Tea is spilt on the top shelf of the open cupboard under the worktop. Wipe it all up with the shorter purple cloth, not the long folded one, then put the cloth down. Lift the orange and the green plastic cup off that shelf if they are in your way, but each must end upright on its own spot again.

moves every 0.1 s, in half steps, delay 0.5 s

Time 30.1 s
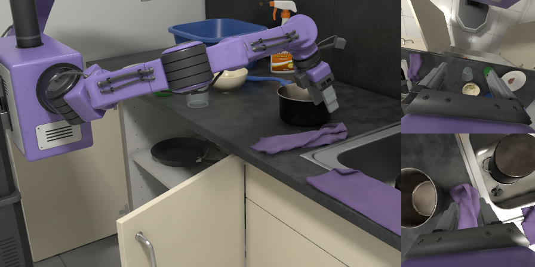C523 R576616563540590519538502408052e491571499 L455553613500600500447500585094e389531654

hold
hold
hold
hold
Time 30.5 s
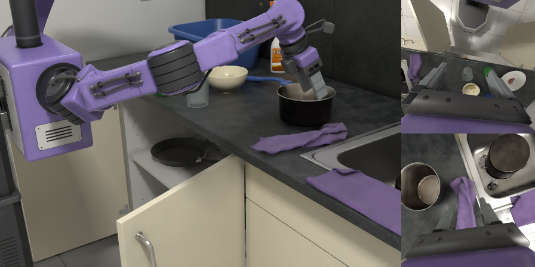C523 R568607557540590519538502408052e486569490 L455553613500600500447500585094e389531654

hold
hold
hold
hold
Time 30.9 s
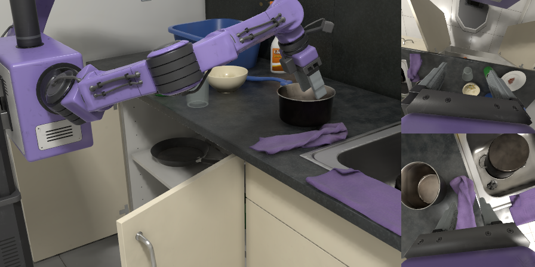C523 R567607557540590519538502408052e486569489 L455553613500600500447500585094e389531654

hold
hold
hold
hold
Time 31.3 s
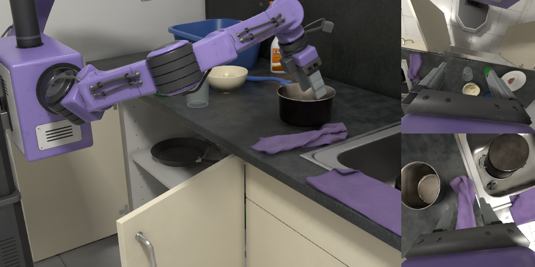C523 R567607557540590518538502408052e486569489 L455553613500600500447500585094e389531654

hold
hold
hold
hold
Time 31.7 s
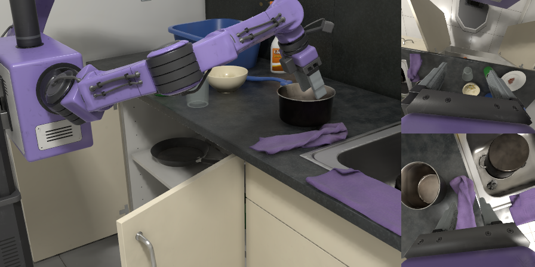C523 R567607557540590518538502408052e486569489 L455553613500600500447500585094e389531654

hold
hold
hold
hold
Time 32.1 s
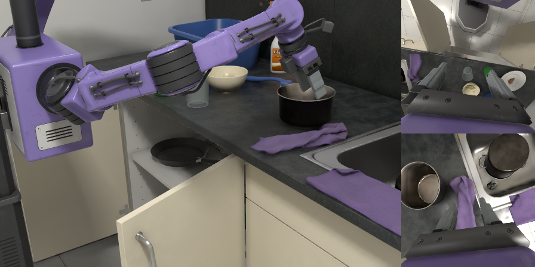C523 R567607557540590518538502408052e486569489 L455553613500600500447500585094e389531654

done
